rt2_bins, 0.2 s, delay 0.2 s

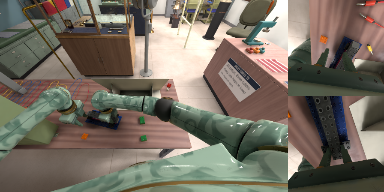R 419 114 51, 1 0 -100, 89 -46 1, 30. L 424 270 103, -1 1 -100, 96 -28 -1, 44. Base. Camera 124 -17 613, 60 -14 -79, -23 -97 0

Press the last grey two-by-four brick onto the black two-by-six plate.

0 128 128 128 128 128 128 150 128 128 128 128 128 128 153 128 128 128
